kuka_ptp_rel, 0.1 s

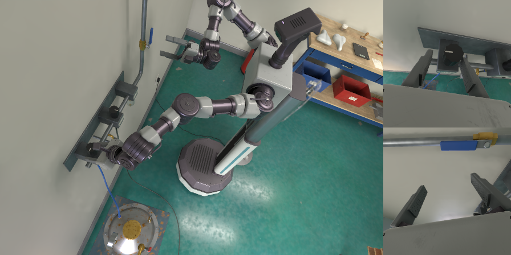R joints 118 4 -123 126 30 -100 -5, 551 98 1401, 95 27 13, 19 -20 -96, 104. L joints 97 26 94 47 78 -40 13, 664 591 1191, 77 -9 -64, -12 -99 0, 62. Torso joints 873. Camera 377 886 2075, -6 -54 -84, -94 -26 23

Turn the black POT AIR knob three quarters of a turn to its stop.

R: PTP_REL {A1 -0.23, A2 -0.29, A3 0.26, A4 -0.26, A5 0.07, A6 -0.11, A7 -0.38}
L: PTP_REL {A1 -2.21, A2 -2.31, A3 -1.63, A4 5.84, A5 -2.31, A6 -0.74, A7 -2.82}
L: GRIP(61.0)
